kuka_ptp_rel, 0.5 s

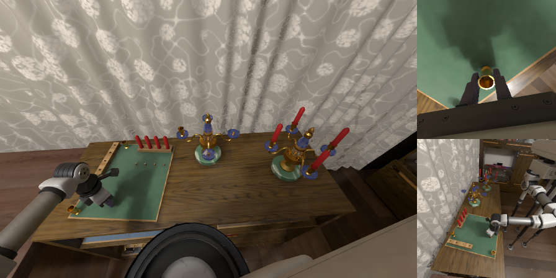R joints -95 88 102 111 96 79 33, 591 295 820, 0 0 -100, -76 -65 0, 26. Torso joints 653. Base. Camera 246 -23 1444, 66 -20 -73, -29 -96 0

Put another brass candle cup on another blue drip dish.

PTP_REL {A1 0.43, A2 1.42, A3 -1.64, A4 3.23, A5 -1.34, A6 1.23, A7 -2.80}
GRIP(0.4)
